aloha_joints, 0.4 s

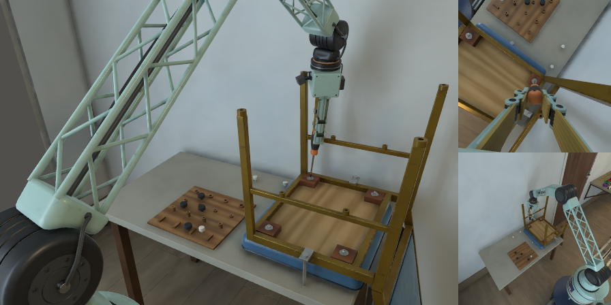R joints 54 46 79 7 50 -128, 607 -739 283, 12 -2 -99, 93 -33 12, 32. Torso joints 46. Base. Camera -447 -189 803, 87 -20 -44, -25 -97 -6
[0.940, 0.802, 1.384, 0.117, 0.875, -2.240, 0.18, 0.046, 0.000, 0.000, 0.000]

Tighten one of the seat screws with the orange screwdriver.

[0.939, 0.808, 1.375, 0.106, 0.895, -1.584, 0.00, 0.045, 0.000, 0.000, 0.000]
